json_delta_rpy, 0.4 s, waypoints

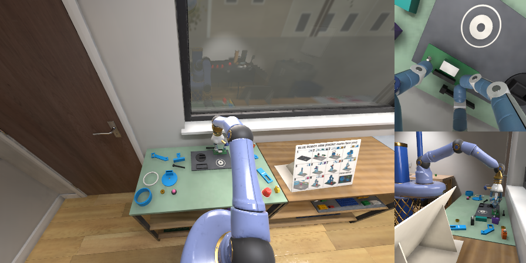R 658 -58 877, -3 -10 -99, 0 100 -10, 30, tips 0 -51 148, 7 4 147, -8 4 147. Base. Camera 24 144 1623, 75 -6 -66, -8 -100 0

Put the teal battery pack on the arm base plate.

{"arm": {"position": {"x": -1.1, "y": -2.7, "z": 2.4}, "rotation": {"roll": 0.0, "pitch": -0.4, "yaw": -0.6}, "grip": 0.30, "thumb": {"thumb_x": 0.0, "thumb_y": 17.5, "thumb_z": -0.7}, "index": {"index_x": 20.0, "index_y": 12.0, "index_z": 0.5}, "middle": {"middle_x": -19.5, "middle_y": 11.3, "middle_z": -0.1}}, "base": {"forward": -0.1, "left": 0.4, "turn_left": 0.0}}
